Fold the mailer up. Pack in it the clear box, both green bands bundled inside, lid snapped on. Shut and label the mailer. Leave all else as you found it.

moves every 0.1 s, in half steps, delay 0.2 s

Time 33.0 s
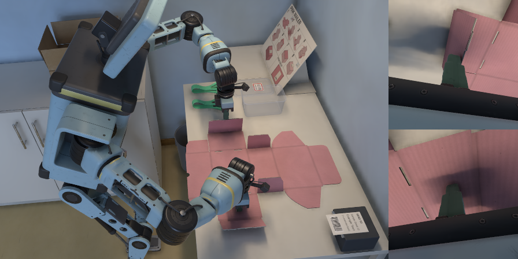C544 R527795448500600500506500400000e478723391 L520772550500600501507501400000e487697617

R463458490 L496500563e459494540
R427466479 L490490551
R407476476 L457488542
R407476476 L422490534
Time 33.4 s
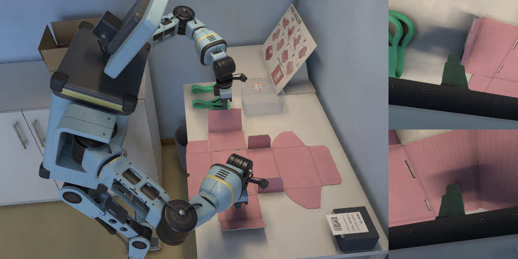C544 R524789448501600500506500400000e477719388 L519772565500600500507500400000e478696627

R407482477 L401506511
R412492479e452486457 L399520482
R438530484 L409528453
R470566489 L426530431e539516474
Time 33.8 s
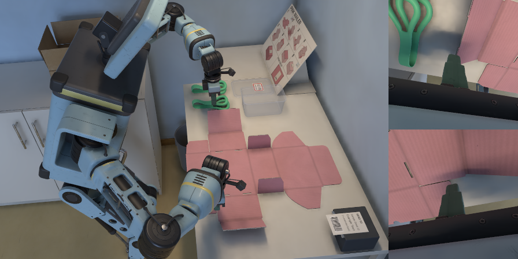C544 R505784443501600500506500400000e466718376 L505770572500600500507500400000e466696635

R488568497 L459530411e571522448
R498544499 L485526398e591524422
R500520500 L495528393e591530407
L496538397e579536406
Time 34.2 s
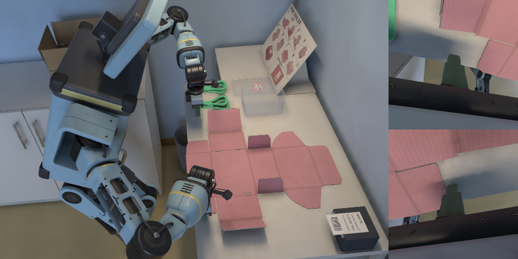C544 R496795441500600500506500400000e461721374 L490777555501600500507500400000e479701625

L498564427
L501584461
L500572485
L501546498
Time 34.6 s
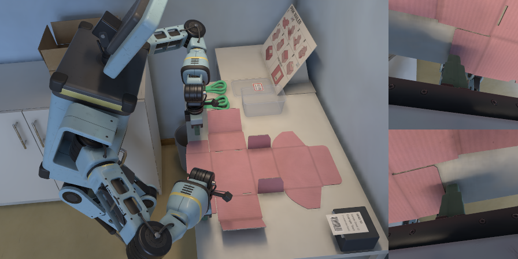C544 R496795441500600500507500400000e461721374 L489785538500600501507501400000e490708611

L502522501
hold
hold
R498506506 L501516502
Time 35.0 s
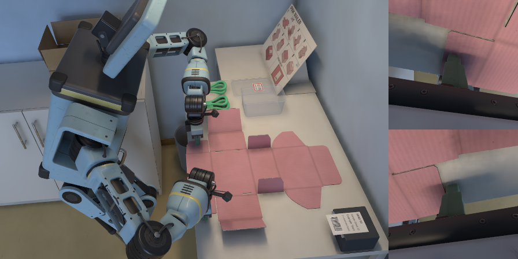C544 R496795441501600500507500400000e461721374 L489794536501600500507500400000e490714608

R499504512
R499504518 L502514501
R498504520
R500502515
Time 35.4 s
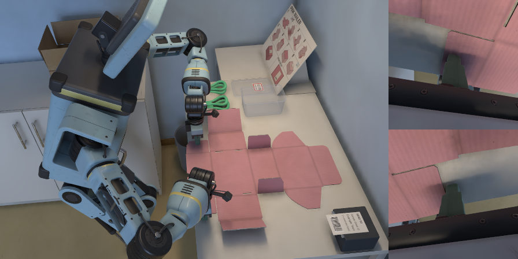C544 R496795441501600499506499400000e462721375 L489794536500600500507500400000e490714609

R501500513
R501492513
R500480515
R499466518
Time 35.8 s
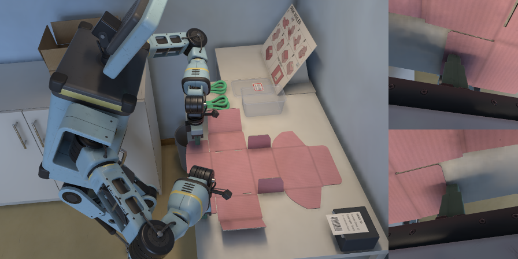C544 R495795442500600499506499400000e463722376 L489794536500600501507501400000e490714608

R499456525
R497454532
R497456541
R496462549508498500500
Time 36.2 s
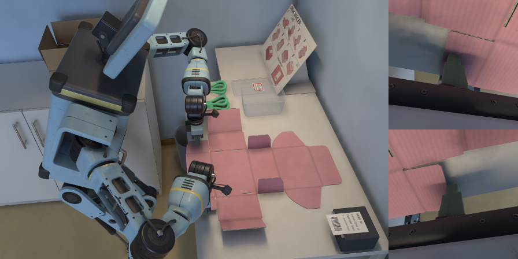C544 R495789444500600498506498400000e464720376 L489794536500600501507501400000e490714608

R497470555512498501500e522496517
R495482561518498501500e516500515
R498486558522500502500
R498494558524500503500
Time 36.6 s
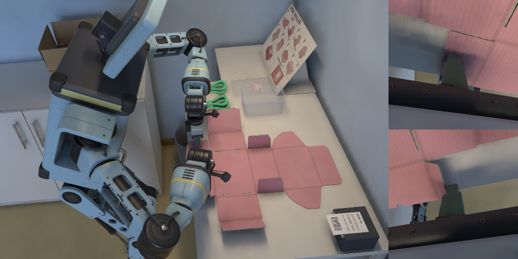C544 R495780452500600502507502400000e468718379 L489794536500600501506501400000e490714608

R498504558520500502500
R499514556515500500500
R498524549
R500536535
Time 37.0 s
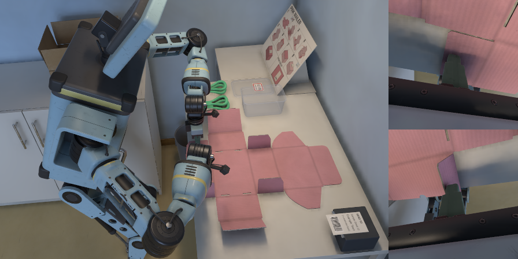C544 R494779464499598517506517402000e470721382 L489794536500600500507500400000e490714608

R501546519498500501500
R501544504494500500500
R501538498492500500500 L501512502
R501530496492500500500 L502500513
